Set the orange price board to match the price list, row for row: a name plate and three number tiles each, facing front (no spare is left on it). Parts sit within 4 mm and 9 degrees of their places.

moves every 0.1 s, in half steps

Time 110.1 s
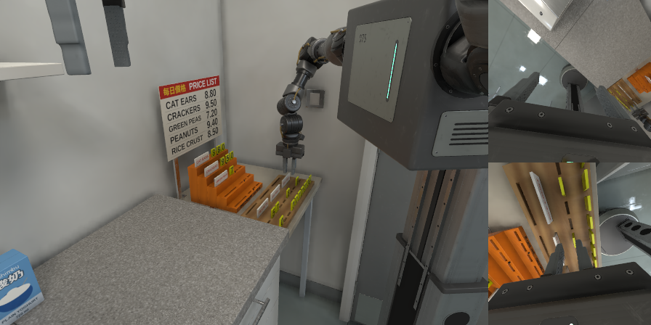C522 R547630530500600500589500454024e569509559 L456505341500600500497500600110e516434316

R583554484
R567560487
R543564493
R517564495e468550489
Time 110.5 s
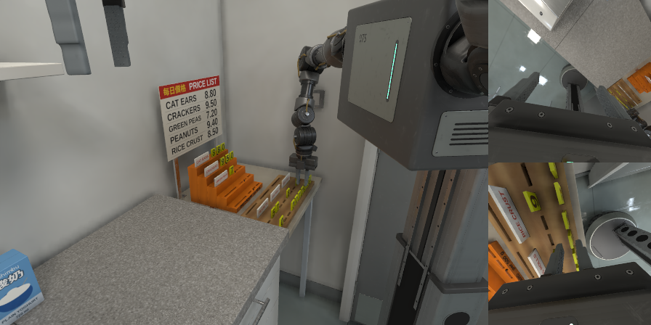C522 R558641527500600500589500454024e567515558 L456505340500600500497500600110e516434316

R503554497
R496538498
R501522499
hold
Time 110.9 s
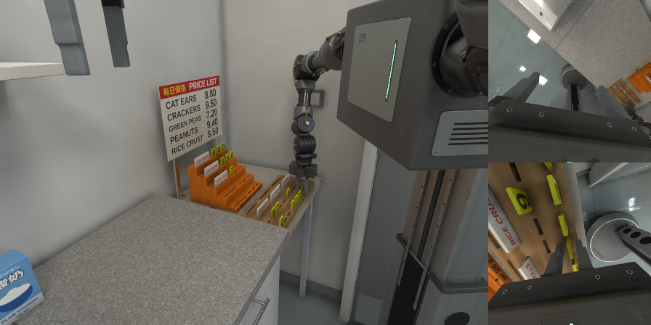C522 R558650527500600500589500454024e562523556 L456505341500600500497500600110e516434316

hold
hold
hold
R499500501500500500476
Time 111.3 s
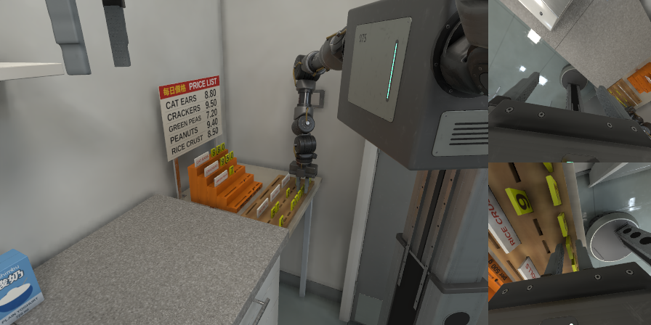C522 R558650527500600500589500454024e562523556 L456505341500600500497500600110e516434316

hold
hold
hold
hold
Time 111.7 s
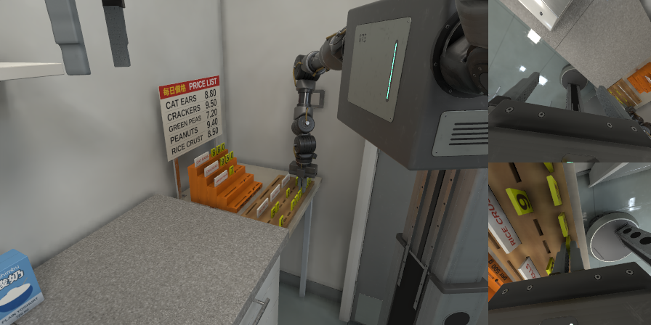C522 R558650527500600500589500454005e562523556 L456505341500600500497500600110e516434316

hold
R500490500
R500472500
R496452501
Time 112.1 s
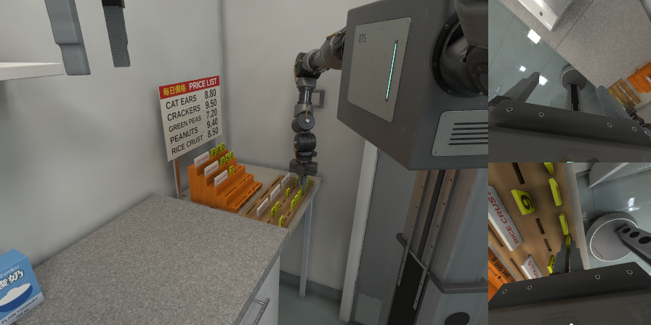C522 R558647527500600500589500454005e563521557 L456505341500600500497500600110e516434316

R484434504
R464426511
R435428521
R412438529
